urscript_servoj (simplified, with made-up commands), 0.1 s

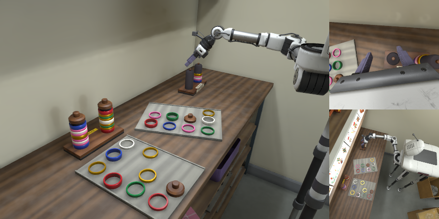R joints 76 94 -86 90 -81 55 -8, 849 -238 189, 60 22 -77, 35 -94 0, 69. Torso joints 644. Base. Camera 241 943 588, 48 -74 -47, -83 -55 3
servoj([1.3324, 1.6442, -1.5008, 1.5724, -1.4116, 0.9541, -0.1330])
rq_move(95)
set_torso([0.644])
set_base([0.000, 0.000, 0.0000])

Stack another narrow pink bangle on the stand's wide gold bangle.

servoj([1.3079, 1.6748, -1.5244, 1.6876, -1.4706, 0.9113, 0.0275])
set_base([0.000, 0.000, -0.0001])
